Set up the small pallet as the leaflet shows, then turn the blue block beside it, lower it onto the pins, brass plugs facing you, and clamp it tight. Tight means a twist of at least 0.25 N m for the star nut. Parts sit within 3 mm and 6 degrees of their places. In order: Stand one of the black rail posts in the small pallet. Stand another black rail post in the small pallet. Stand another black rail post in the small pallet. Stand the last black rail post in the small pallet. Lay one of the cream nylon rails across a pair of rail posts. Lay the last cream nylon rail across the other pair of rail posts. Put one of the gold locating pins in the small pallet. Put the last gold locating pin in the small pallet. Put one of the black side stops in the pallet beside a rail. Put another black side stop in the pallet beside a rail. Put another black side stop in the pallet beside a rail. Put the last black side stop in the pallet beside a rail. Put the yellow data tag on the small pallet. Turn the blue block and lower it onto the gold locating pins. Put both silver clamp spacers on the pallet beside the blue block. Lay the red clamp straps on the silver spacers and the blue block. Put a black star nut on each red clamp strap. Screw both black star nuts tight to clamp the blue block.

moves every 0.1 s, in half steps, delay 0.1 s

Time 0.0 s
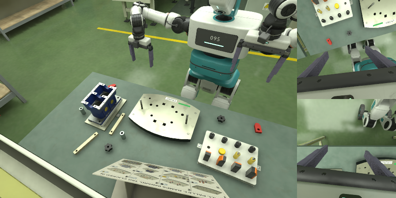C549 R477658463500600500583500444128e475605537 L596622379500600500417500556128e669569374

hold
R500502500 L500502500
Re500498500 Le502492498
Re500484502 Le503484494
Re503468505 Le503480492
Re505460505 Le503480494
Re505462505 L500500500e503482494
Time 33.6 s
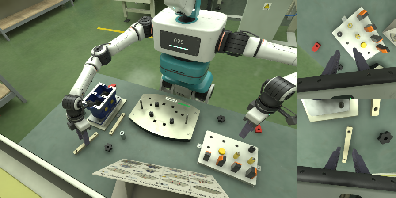C549 R399691348486598484575500434041e429617430 L591665336499600500417499444046e656608374

L555572465
L527570482
L509554493
L502530498
hold
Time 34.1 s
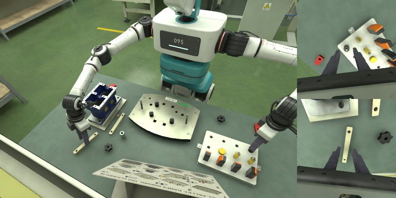C549 R399691348486598485575500434041e429617430 L604680328500600500417500444046e659611379

hold
hold
L500510502
L500524502
L500540500
L500548498
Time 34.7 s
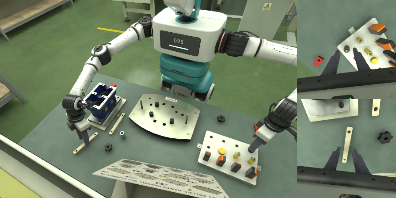C549 R399691348486598485575500434041e429617430 L604684328500600500417500444046e659611379

L500540500
L500528500500500500460
L500514500500500500460
L500504500500500500460
hold
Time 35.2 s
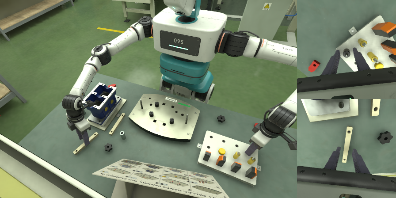C549 R399691348486598485575500434041e429617430 L604693328500600500417500444046e658610377

L500500502500500500460
L500500502500500500477
L500496500
L500480500
L495462503
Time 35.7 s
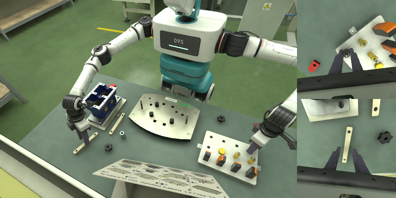C549 R399691348486598485575500434041e429617430 L604693328500600500417500444023e659610377

L475446517
L451440535
L424446552
L404458567
L394466576
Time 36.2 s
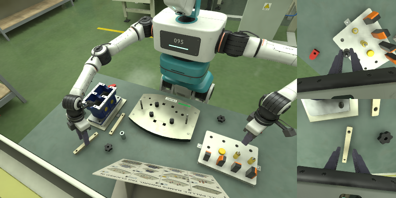C549 R399691348486598485575500434041e429617430 L594679335500600499417500444023e657609375

L392470578e443454431
L390472577e428440425
L390472577
L392472578
L390472579
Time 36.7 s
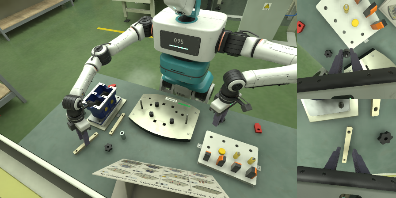C549 R399692348486598485575500434041e429617430 L565671356501600499417500444023e639596356

L388474579e362440450
L388476579e351444467
L388478579e351454483
L394492576e355470496
L422540554e387504496
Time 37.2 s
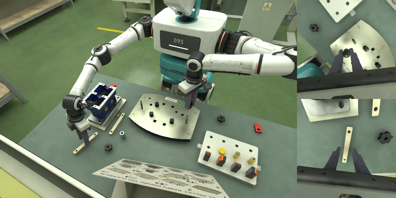C549 R399691348486598485575500434041e429617430 L535664378501600499417501444023e599580344

L456584528e426536492
L482584510e463540491
L493560503
L496532499
L498510500
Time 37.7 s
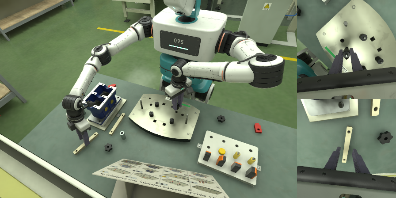C549 R399692347486598485575500434041e429617430 L524679386501600500417501444023e579586343

hold
hold
L500506498
R500502500 L500514498
R500514500 L500522500
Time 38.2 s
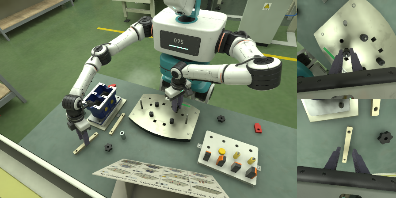C549 R399691348486598485575500434041e429617430 L524682385500600500417500444023e579587342

R500526500 L500524502
R500532500 L500522500
R500530500 L500516500
R500518502 L500508502
hold
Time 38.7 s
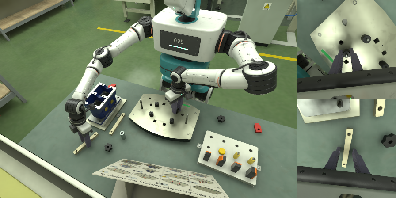C549 R399698348486598485575500434041e430620429 L524688386500600500417500444023e577591342

L500500500
hold
R500500500500498500460 L500502500500500500514
R500500500500498500460
R500500498500500500460
hold
R500500500500500500471
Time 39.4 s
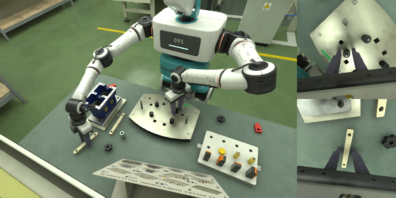C549 R399698348486598484576500434029e430620429 L524688386500600500417500444037e577591342

hold
R500496500 L500496500
R500476500 L500478500
R508454501500502500500 L500454500
R541440512500516500500 L500422500
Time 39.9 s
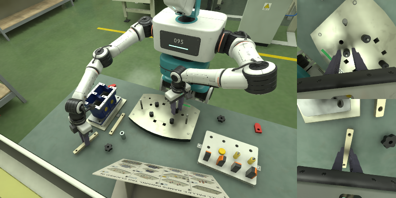C549 R399696348486598484576500434017e429619429 L524686385500600500417500444037e578590342

R580440521500530500500 L505400497e533444513
R607452529500540500500 L529414470500494500500e570456508
R624468534500544498500 L559442438500486498505e607484503
R630480535502548498500 L581474417502480498500e633510505
R632482535502548498500 L588498405500478500500e640530512
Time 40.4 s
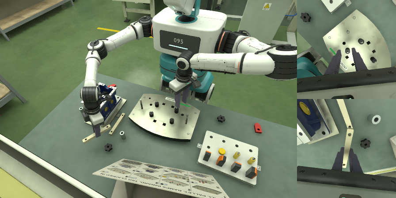C549 R421683353482598488554500416017e424612436 L530665379500600500420500440037e594580344

R632482537502548498500 L590510404500478500500e630538523
R632484537500548498500 L592514404500476498500e619540533
R632484535500548498500 L593516402498476498500e604544539
R632484535502548498500 L591516400498478498500e587544541
R634484535502548498500e554488445 L593518402498478498500e575538543
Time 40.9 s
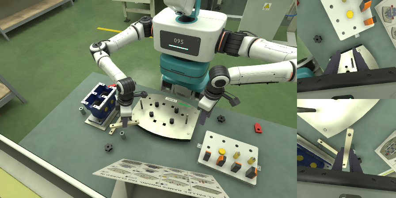C549 R453679362479598496516499401017e430611428 L552666355499600501433500425042e630591351

R634486535500548498500e558474446 L593518402498478498503
R632486535500548498500 L591522402498478498500
R626492534500546498500 L586526407498478498500
R597506526500536498500e558478464 L566530431498484498500e514514514
R562514517500524498500 L543528456498490498500e509510507
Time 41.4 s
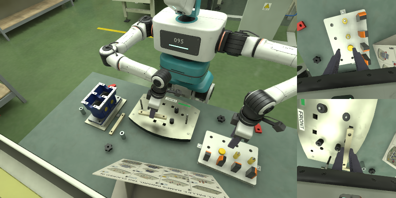C549 R493674373480598507467500406017e446609413 L578672327499600501452501412045e645600361

R527510508500512498500 L520518477496494497500
R508504503 L507508493
hold
hold
R500500498
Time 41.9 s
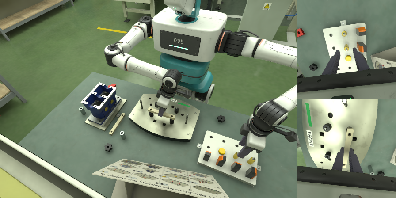C549 R502676375481598509457500410017e452606410 L584676321500600500456500410045e647601362

hold
hold
hold
R500508502
R500516502
R498520500
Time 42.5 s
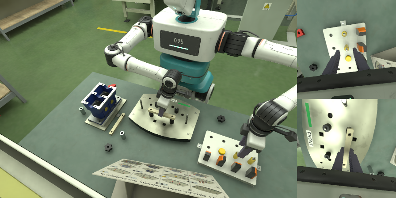C549 R502677375481598509457500410017e452606410 L584676321500600500456500410045e647601362

R500520500
R500512500
hold
hold
R500500500500500500514
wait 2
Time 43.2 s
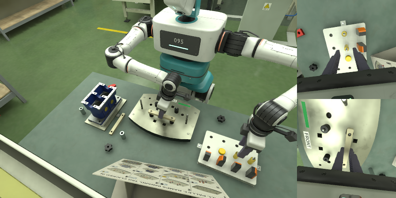C549 R502681375481598509457500410017e452608410 L584676321500600500456500410045e647601362

hold
hold
hold
R500490500500502500500
R498470500
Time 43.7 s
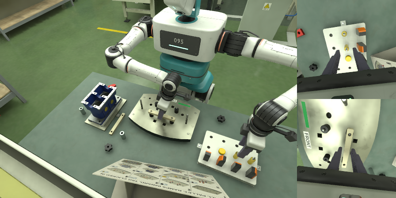C549 R502681375481598509457500410031e452608410 L584676321500600500456500410045e647601362

R476460499498518498508
R441466500497546495500
R417480500495566493525
R409494499493572493500
R407504499493572493539
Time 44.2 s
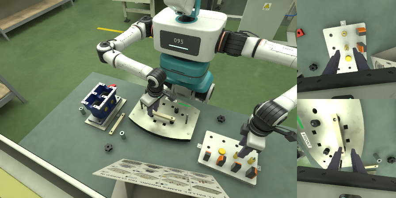C549 R490673375488599511431499427031e442605416 L584676321500600500456500410045e647601362

R408508497493572495500
R406510497492572497509
R406512497490572499500
R406514497490572501500
R406518495490572501500
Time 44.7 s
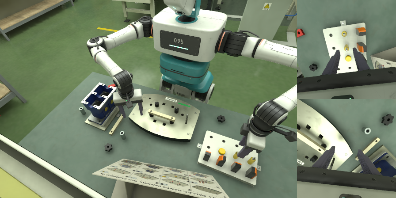C549 R462676374500600506400500496079e425608433 L584676321500600500456500410045e647601362

R414532494492564503500
R432558498493550503500
R456568500496532501500
R482560499498514502500
R498538500
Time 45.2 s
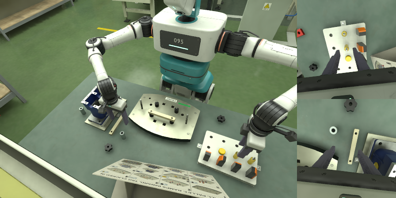C549 R444689374501600500409501542079e419613444 L584676321500600500456500410045e647601362

R502516498
hold
R500500500
hold
R500506500
R500520500
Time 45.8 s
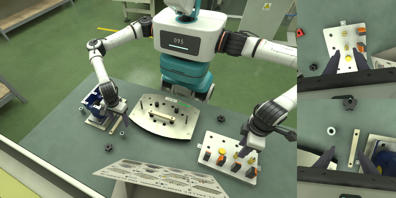C549 R444692374500600500409500542079e419616444 L584676321500600500456500410045e647601362

R500530502
R500530502
R500524500500500500460
R500512500500500500460
R500502500500500500460
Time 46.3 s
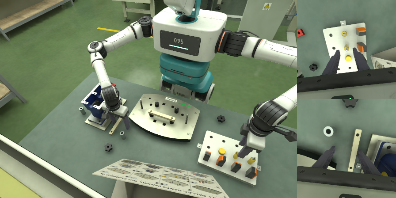C549 R444699374500600500409500542079e420619444 L584676321500600500456500410045e647601362

R500498500500500500460
R500498500500500500460
R500500500500500500464
hold
hold
R500490500
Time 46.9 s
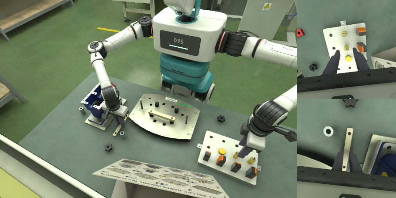C549 R444699374500600500409500542017e420619444 L584676321500600500456500410045e647601362

R500472500
R500440498
R500408500
R502388500500498500500
R508380503502494500500
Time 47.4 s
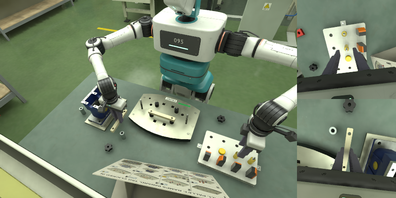C549 R444686374500600500409500542017e419613445 L584676321500600500456500410045e647601362

R531400510502478500500
R572440520502454500500
R597472526502436500500e511478481
R605486527500430498500e514488476
R605494529500428498500e519498468
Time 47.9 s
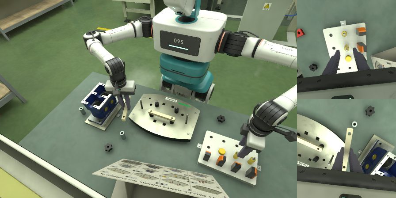C549 R457665377499600500401499511017e420603442 L584676321500600500456500410045e647601362

R605500531502428498500e524502461
R605500529502430498500e531500454
R607500529500430498500e535496452
R605504529500430500500e542502447
R605506529500430500500e548506444
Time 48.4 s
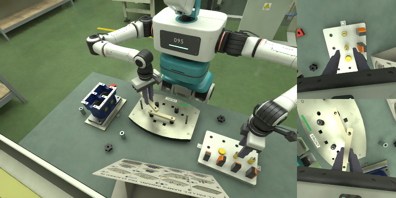C549 R490664386499600500420499440017e427602431 L584676321500600500456500410045e647601362

R595520526500436498500e552508449
R578544521500448498500
R550554515500466498500
R521552507500486498500
R504536503
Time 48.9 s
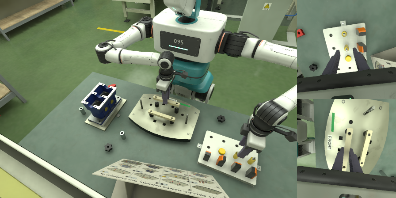C549 R510674392499600500456500410017e440606418 L584676321500600500456500410045e647602362

R500516500
R500502498500500500500
R500500500
hold
L500508500
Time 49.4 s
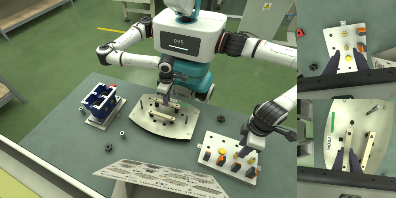C549 R510677392500600500457500410017e440609418 L584676321500600500456500410045e647602362

L498520500
R500504500 L498536500
R500512500 L498552500e493498493
R500520500 L500554502
R500522500 L500542500
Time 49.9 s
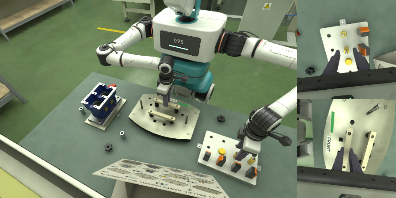C549 R510679392500600500457500410017e440610418 L584685321500600500456500410045e646602361

R500516500 L502528500
R500506500
L500502500
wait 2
R500502500500500500514 L500500500500500500460
L500500500500500500460
L500500500500500500460
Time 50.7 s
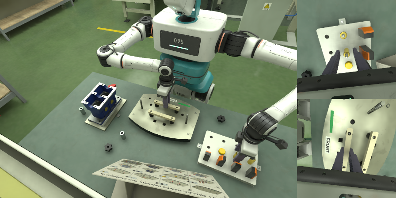C549 R510681392500600500457500410017e440611418 L584690321500600500456500410045e645603360

hold
L500500500500500500476
hold
R500492500 L500490500
R500478500 L500472500
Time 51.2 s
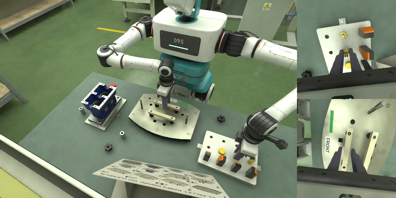C549 R510682392500600500457500410031e440612418 L584690321500600500456500410019e645603360

R500468500 L498448500
R500464500 L500426500
R500470500501502496500 L500406500
R500484498501506490500 L500386500
R501490496501510480500 L479394517
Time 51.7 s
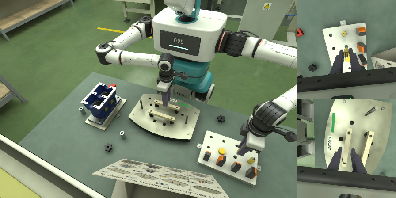C549 R510674392501600500456501410031e439608419 L584674321500600500457500410019e647601362

R501488496502514472500 L443424546
R497482492501520464500 L415456569e463458473
R490476484498526455500 L406480578
R481470477493532451516 L402492581
R470466471491536448500 L399500583
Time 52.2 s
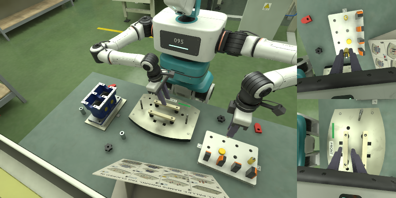C549 R509669390530595498444516418031e427615432 L568656334501600499456500410019e639592357

R456466466487538448532 L399500583e419458462
R443466460481542451500 L401500585e408454467
R431464458476546456536 L401502585e397458471
R419464458473546460500 L399502583e386462478
R413462461469546465516 L399502583e379466487
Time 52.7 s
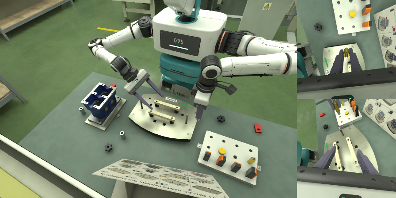C549 R496660380563570466429535439080e414625466 L541655357501600499456500410019e615581347

R410460465465546473500 L397500582e375470496
R413460471464542481516 L399500583e374476506
R415460476464540487500 L399500583e374482516
R415458484463540493516 L397502582e375488529
R416458492462540497500 L397504584e380494537
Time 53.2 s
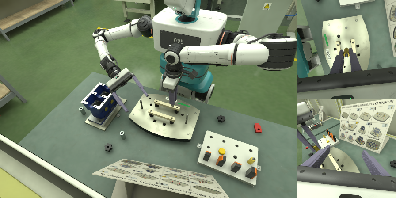C549 R472649371553537424416537460112e414623495 L514656379501600499456500410019e580573348

R419458501464538501500 L399510585e384502546
R420460507465536505500 L400518581e389510553
R423458515464534509500 L423546562e411524542
R426456524466534513500 L459588531
R433458533467534516500 L487600506
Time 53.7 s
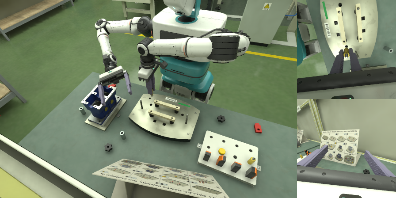C549 R449638372521507403405524481128e417615509 L489661400502600500456500410019e549574360

R438460542467534518500 L496576499
R442462552469532520500 L498542500
R447468561471530520500 L500516500
R460484571473528520500
R477506579477526519500
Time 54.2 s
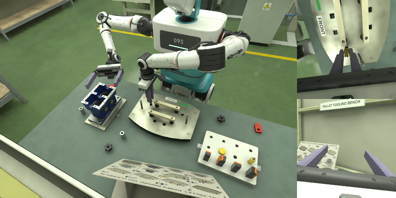C549 R433628384494482402400506505128e420608516 L488678401500600500456500410019e544583360

R492526588484524516500
R505544596488520510500 L500500500
R510558600495518505500
R510566600506518503500
R504578587517518496500
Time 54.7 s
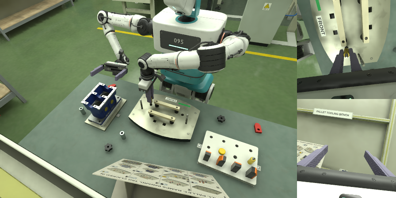C549 R430634408477465409404493527128e422606519 L488678401500600500456500410019e544583360

R495592564528518488500
R491596537531516482500
R492590513527512480500
R494572499521508481500
R499554492515504482500
